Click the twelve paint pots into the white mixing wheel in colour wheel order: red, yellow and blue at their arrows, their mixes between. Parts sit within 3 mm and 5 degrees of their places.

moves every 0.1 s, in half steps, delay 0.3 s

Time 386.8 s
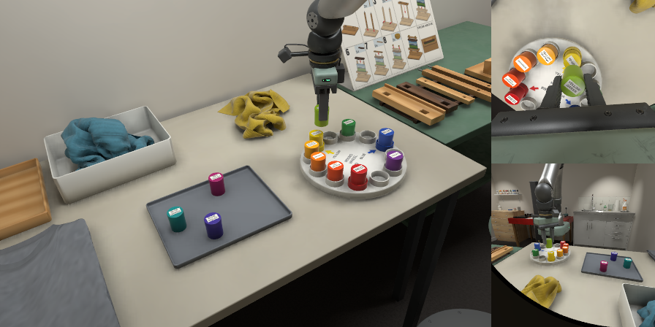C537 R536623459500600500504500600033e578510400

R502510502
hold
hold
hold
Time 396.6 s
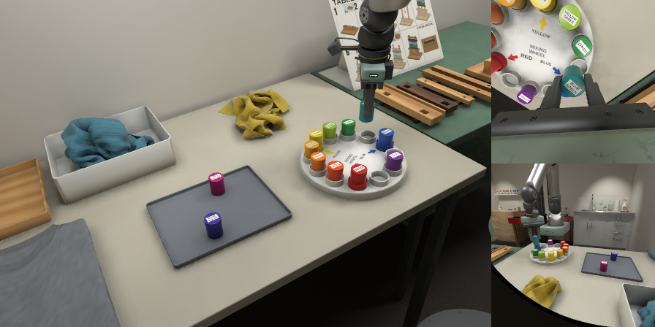C537 R564624461499600500520500598033e590503400

hold
hold
hold
R500524502
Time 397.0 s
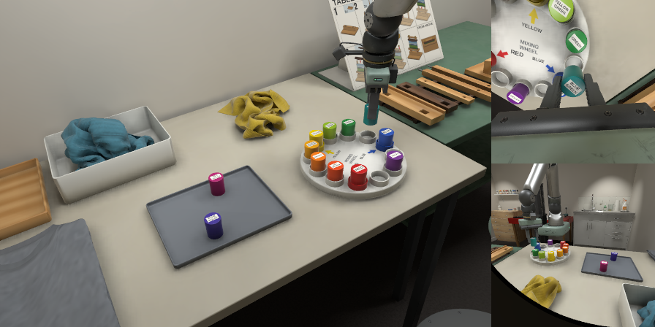C537 R566627462500600501520500598033e590504402

R498548504
R498550504
R500538502
R502534500
R500532500
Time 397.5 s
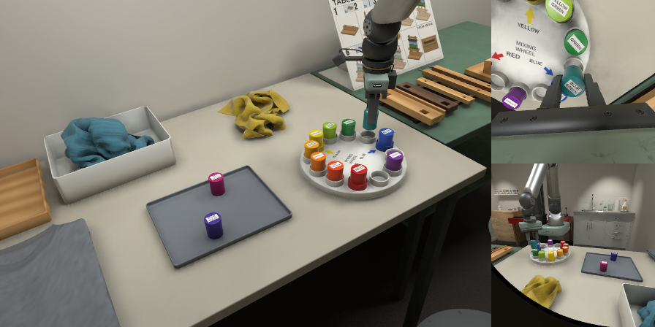C537 R566633463500600500520500598033e587507405

R500528500
R500526500
R500526500
R500524500
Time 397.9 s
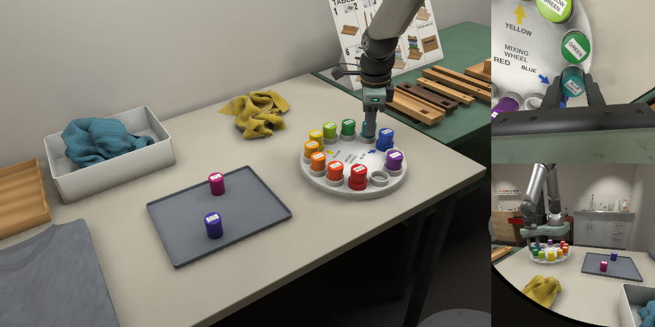C537 R566640463500600500520500598033e585511410

R500510500
R500498500
R502494500
hold
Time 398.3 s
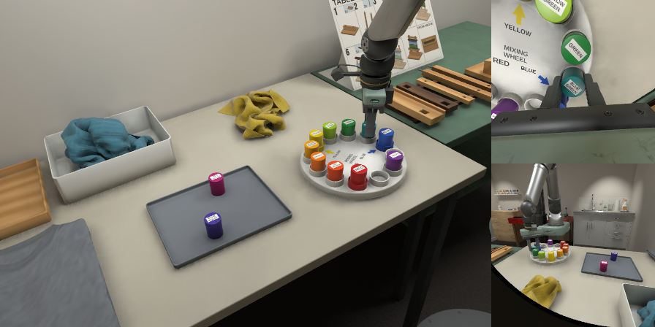C537 R566640463500600501520500598033e584511410

hold
R500494500500500500517
hold
hold
hold
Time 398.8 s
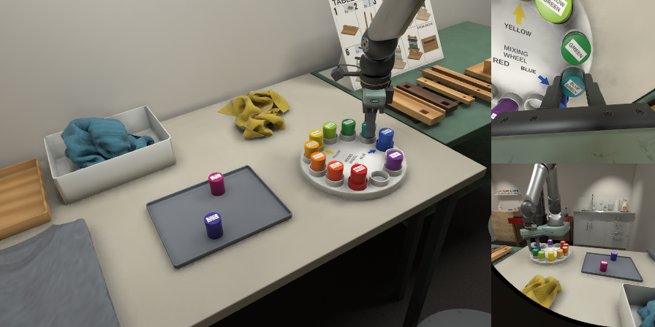C537 R566640463500600501520499598033e585511409

R500490500
R500472500
R488456492500502500500
R467446477500508500500e499478452
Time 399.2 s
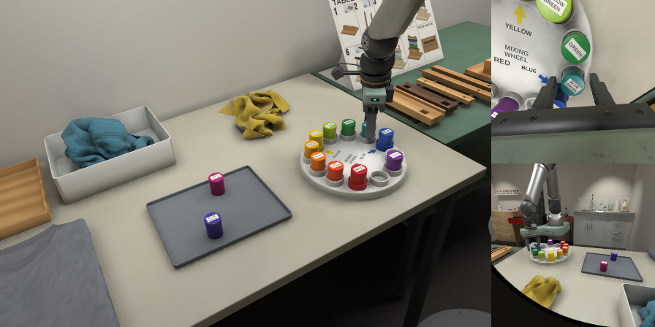C537 R566640463500600501520499598050e585510409

R445452459500514500500
R427472444500520500500
R416490438500526500500
R410498434500526500500
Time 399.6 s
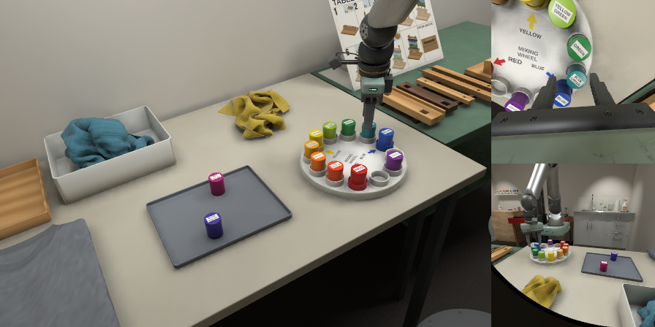C537 R563631461500600501522499597050e586506403

R410502434500526500500
R410502434500526500500
R412500434500526500500
R412500432498526500500
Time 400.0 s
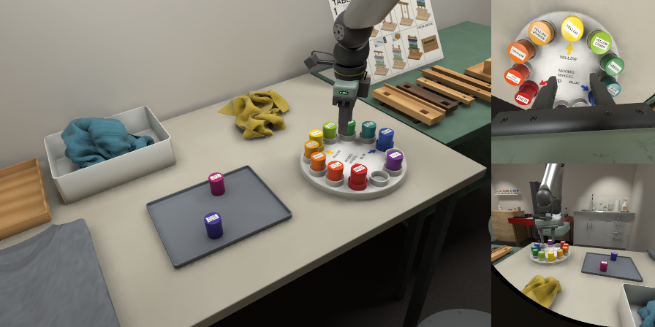C537 R545627447500600501539499592050e580506392

R412502434498526500500
R412500436500526500500
R410500434500526502500
R412500434500526502500
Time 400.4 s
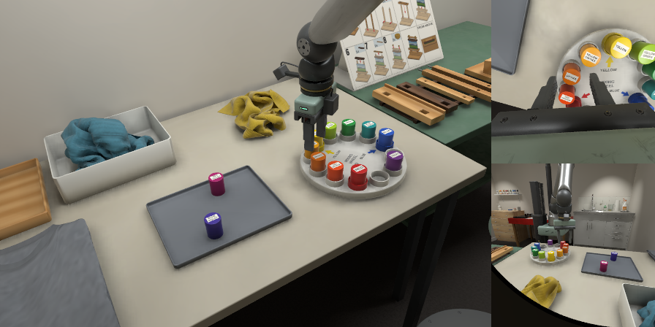C537 R525627433500600500557499582050e571509382

R412500434500526500500
R412500434500526500500
R412502434500526502500
R412502434500526502500
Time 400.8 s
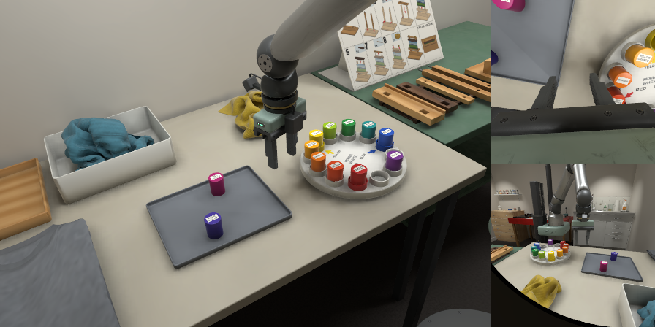C537 R506627418500600500572500569050e563515373

R414504436500524502500
R418510440500524500500
R433520452500522500500
R451530463500516502500
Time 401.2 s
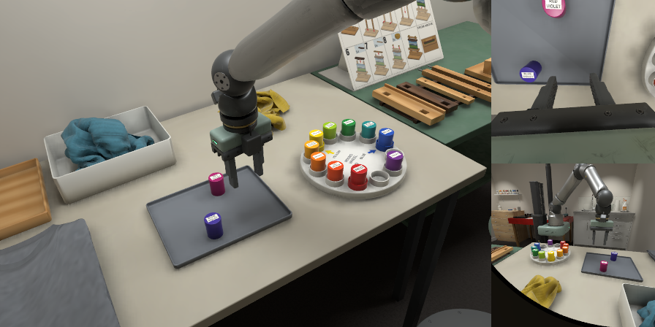C537 R486627404500600500584499554050e554524365

R471530479500512502500
R488524492
R496516498500504500500
R500506500
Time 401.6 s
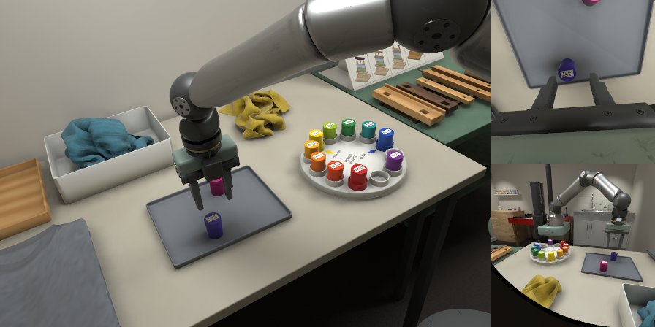C537 R472631393501600500592499540050e547535360

hold
hold
hold
R502516500
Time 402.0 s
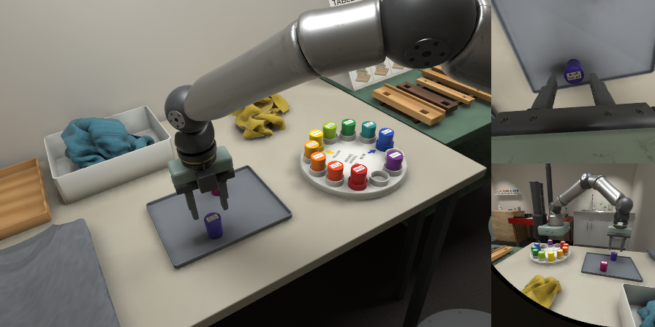C537 R470635392501600500593499536050e545538359

R502532500498500502500
R502542500
R502538500e490520494
R500528498
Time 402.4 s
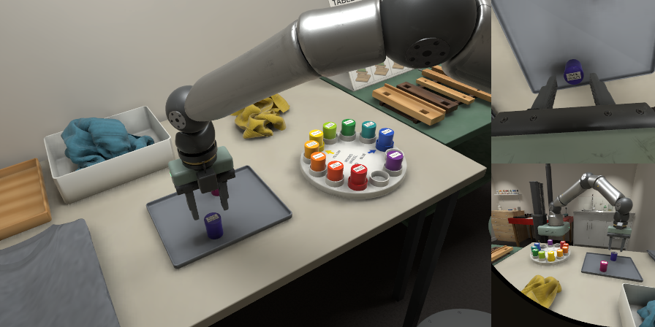C537 R470636392500600500593499536050e545539359

R498516498
hold
R500500500
R500500500500500500460
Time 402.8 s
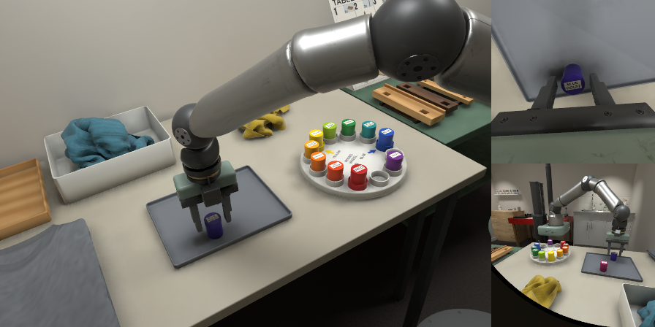C537 R471644392500600500593500536050e543542359

R500500500500500500460
R500500500500500500464
hold
R500496500
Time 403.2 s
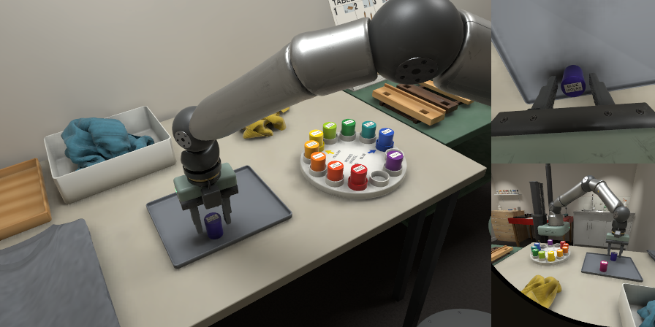C537 R470645392500600500593500536036e543543359

R500482500
R500462500
R504438502
R510422506
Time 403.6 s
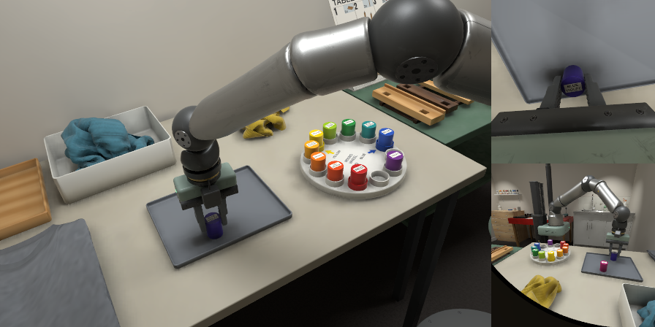C537 R470644392500600500593500536033e543543359

R532420515
R557434527
R577456536
R589480542500502500500
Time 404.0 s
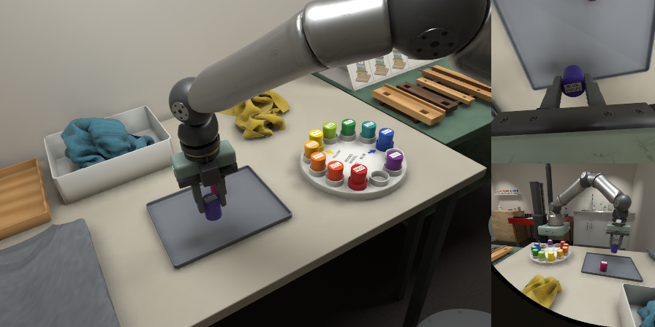C537 R472630393499600500593501536033e547536359

R593494544
R595498546
R593500546
R593500546500502498500
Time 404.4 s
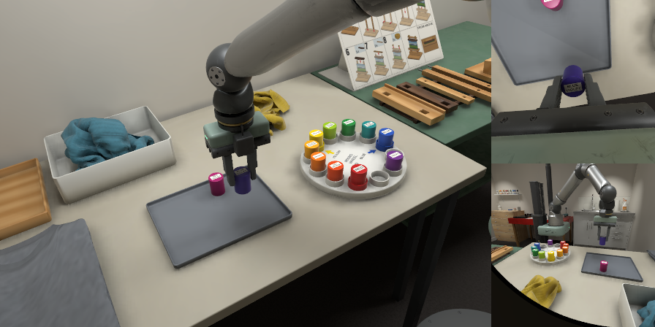C537 R490622401499600500594501535033e557521360

R593500544
R593500544
R595500544
R595500546
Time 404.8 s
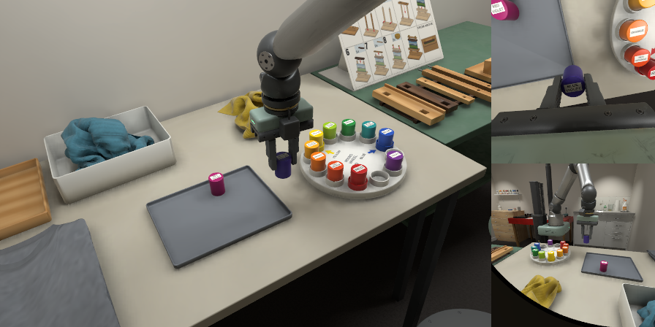C537 R510622411499600500594501534033e567511364

R593500546500502500500
R593500544
R593500544
R593500544500502498500
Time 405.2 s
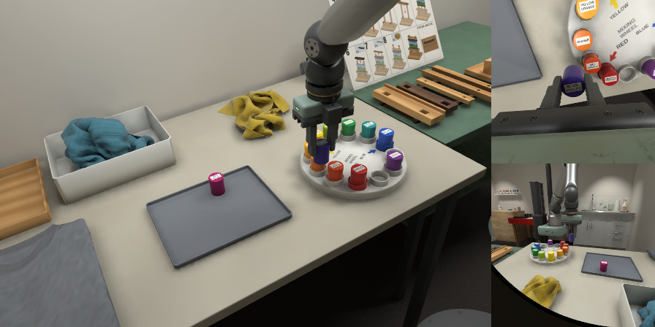C537 R531622420499600500594501534033e576504370

R595500546
R593500544
R589504542
R581510538
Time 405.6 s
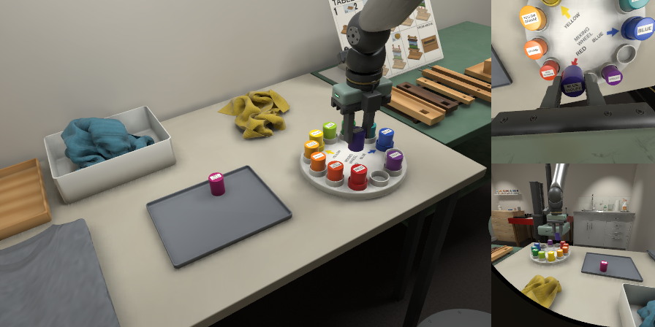C537 R552622430499600500594501533033e585499376

R563516530
R547520523500502500500
R526520511
R510516506
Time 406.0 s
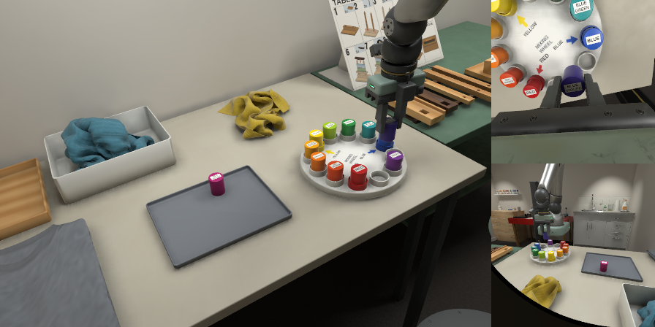C537 R571624439499600500594501533033e592497382

R502510502
hold
hold
hold
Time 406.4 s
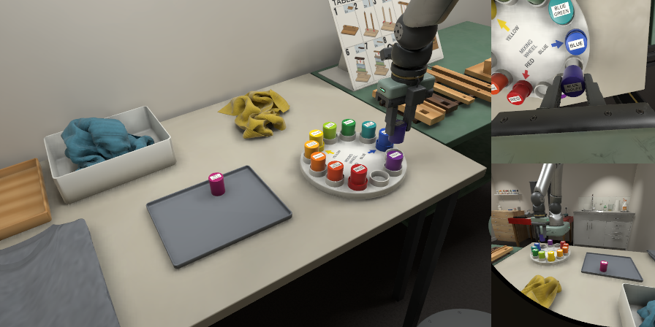C537 R576628441499600499595501532033e591498386

hold
R502520498
R502542496
R502546496
R502538498
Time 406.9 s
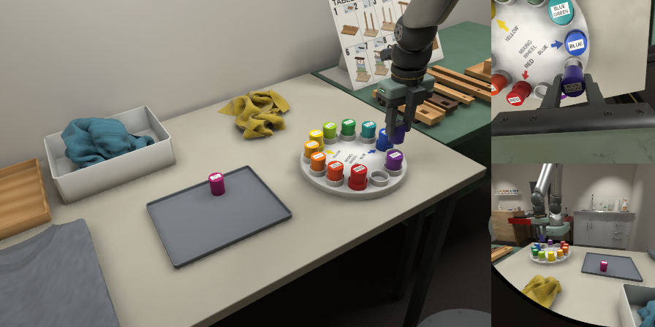C537 R576629441499600500595501532033e591499387

R500532500
R500532500
R500528500
R500524500e482514512
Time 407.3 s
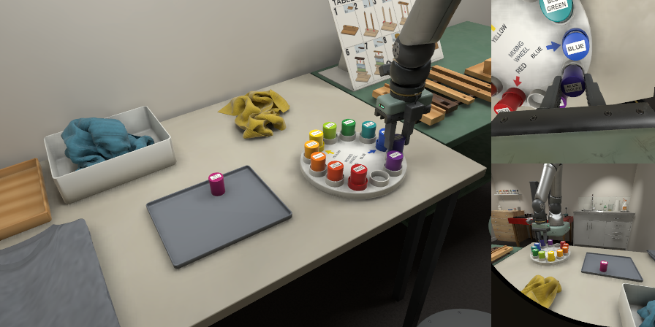C537 R576638440499600500595501532033e586502392

R500526498e482516512
R500524498e490512512
R500510500e498504504
R500496498e504498496
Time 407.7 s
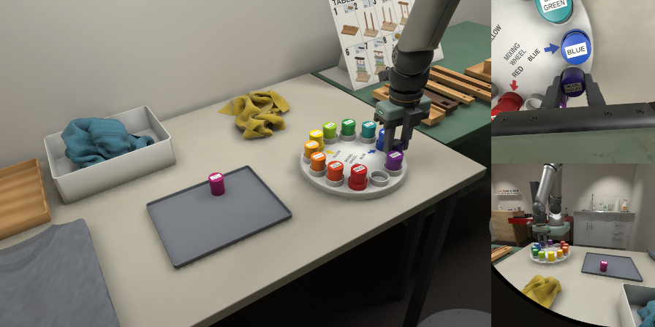C537 R576641440499600500595501532033e583504395

R500494498e504496496
Re502496496
R500492500
hold
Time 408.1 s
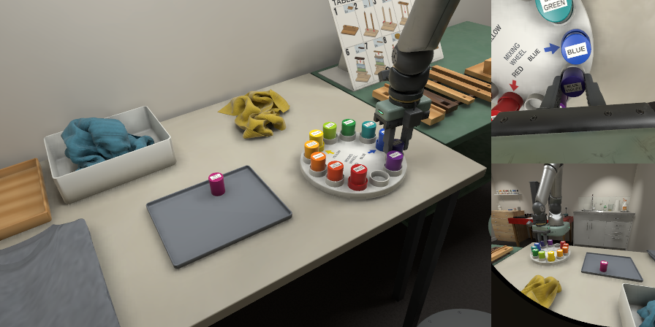C537 R576641440499600500595501532033e583505394

hold
R500494500500500500517
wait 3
R500490500
R500472498
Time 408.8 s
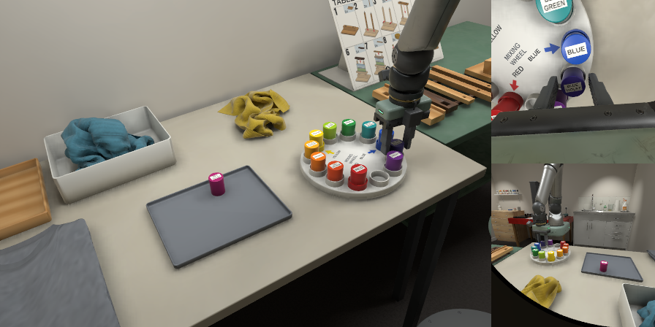C537 R576640440499600500595501532050e584504394

R486456496500502500500
R460446493500508500500
R432454490500516498500
R408474486500522498500
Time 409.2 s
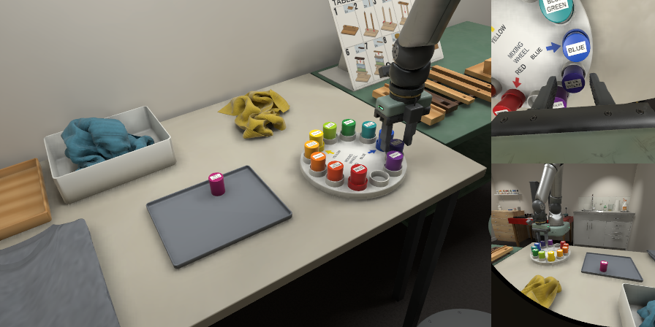C537 R576637440499600500595501532050e585503391

R394492485500528500500
R390498485502530502500
R392500485502528500500
R392502483500528500500
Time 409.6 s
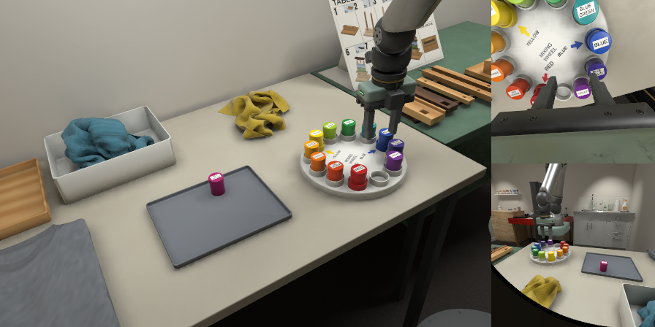C537 R562628438500600500598500522050e583502382

R392502483500530502500
R390500485500530502500
R390500485500528500500
R392502485500528500500
